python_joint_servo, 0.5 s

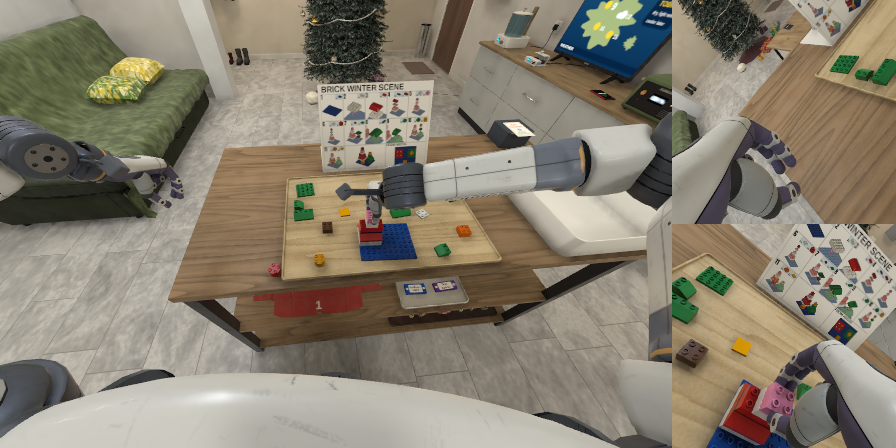R joints 103 30 -115 116 51 -65 94, 526 -57 915, 2 0 -100, 99 11 2, 25, tips 14 26 124, 22 65 124, 7 66 124, -10 43 56, -22 42 51. L joints 62 95 -59 116 84 -55 15, 465 429 993, 1 0 -100, -99 17 -1, 16, tips 15 -31 124, 24 -62 126, 6 -62 125, -10 -40 66, -22 -39 60. Torso joints 661. Base. Head 5 51. Camera 120 6 1367, 63 6 -78, 9 -100 0
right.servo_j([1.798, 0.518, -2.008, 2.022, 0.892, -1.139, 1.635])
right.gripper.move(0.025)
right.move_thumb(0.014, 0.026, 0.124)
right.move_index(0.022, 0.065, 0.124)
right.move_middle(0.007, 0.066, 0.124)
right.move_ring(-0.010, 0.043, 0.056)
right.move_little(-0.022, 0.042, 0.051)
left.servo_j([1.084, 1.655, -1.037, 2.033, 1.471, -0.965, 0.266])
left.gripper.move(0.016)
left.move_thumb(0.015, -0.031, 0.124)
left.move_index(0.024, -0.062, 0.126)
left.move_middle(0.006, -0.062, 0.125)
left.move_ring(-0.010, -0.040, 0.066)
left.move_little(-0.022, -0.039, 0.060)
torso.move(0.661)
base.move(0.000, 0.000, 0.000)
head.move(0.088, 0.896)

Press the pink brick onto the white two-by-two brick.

right.servo_j([1.782, 0.516, -2.014, 2.016, 0.892, -1.134, 1.629])
right.gripper.move(0.010)
right.move_thumb(0.019, 0.066, 0.106)
right.move_index(0.021, 0.045, 0.117)
right.move_middle(0.005, 0.048, 0.116)
left.servo_j([1.086, 1.648, -1.033, 2.026, 1.471, -0.974, 0.265])
left.move_thumb(0.015, -0.032, 0.124)
left.move_middle(0.006, -0.063, 0.126)
left.move_little(-0.021, -0.039, 0.060)
torso.move(0.659)
